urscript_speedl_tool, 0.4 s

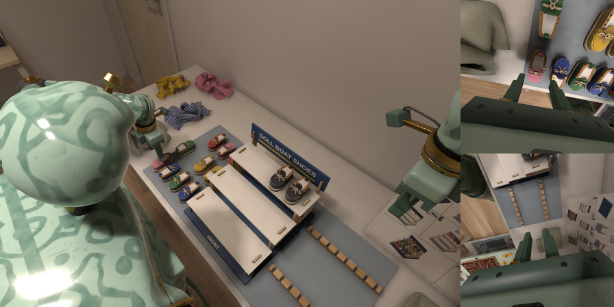R 289 388 214, 0 100 0, 75 0 66, 23. L -290 695 614, 0 100 0, 66 0 -75, 50. Base. Camera 799, -2 76 65, 100 2 0

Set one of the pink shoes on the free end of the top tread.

speedl(in_tool([0.000, 0.000, 0.000, 0.00, 0.00, 0.00]), a=5) # right
rq_move(201) # right
speedl(in_tool([0.001, -0.003, 0.044, 0.00, 0.00, 0.00]), a=5) # left
rq_move(139) # left
set_base([0.000, 0.000, 0.000])
